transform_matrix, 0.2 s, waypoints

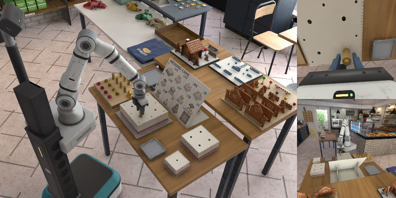R 308 -349 137, 0 -1 -100, -39 -92 1, 38. Base. Camera -712 -1072 1330, 63 41 -66, 55 -84 1
matrix: 0.921 -0.389 -0.001 0.308 -0.389 -0.921 -0.009 -0.349 0.003 0.009 -1.000 0.137; gripper: 0.038
base: 0.000 0.000 0.000

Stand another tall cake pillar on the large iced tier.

matrix: 0.921 -0.389 0.000 0.310 -0.389 -0.921 -0.008 -0.347 0.003 0.008 -1.000 0.181
